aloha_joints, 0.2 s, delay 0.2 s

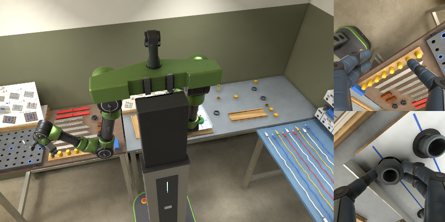R joints 2 5 98 33 -83 120, 523 -180 81, -2 -3 -100, -51 -86 3, 41, tips 0 -28 144, 12 29 146, -12 30 146. L joints 86 8 126 24 -100 153, 151 635 261, 0 0 -100, 67 74 0, 64, tips 0 41 145, 12 -40 146, -12 -40 146. Torso joints 718. Base. Camera -907 151 1423, 72 -15 -68, -23 -97 -2
[1.508, 0.140, 2.202, 0.418, -1.747, 2.669, 0.51, 0.000, 0.041, 0.145, 0.012, -0.040, 0.146, -0.012, -0.040, 0.146, 0.035, 0.079, 1.713, 0.579, -1.453, 2.102, 0.32, 0.000, -0.028, 0.144, 0.012, 0.029, 0.146, -0.012, 0.030, 0.146, 0.718, 0.000, 0.000, 0.000]

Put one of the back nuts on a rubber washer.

[1.507, 0.140, 2.202, 0.417, -1.747, 2.669, 0.51, 0.000, 0.041, 0.145, 0.012, -0.040, 0.147, -0.012, -0.040, 0.146, -0.058, 0.004, 1.798, 0.146, -1.148, 2.914, 0.20, 0.000, -0.007, 0.138, 0.012, 0.010, 0.141, -0.012, 0.010, 0.140, 0.718, 0.000, 0.000, 0.000]
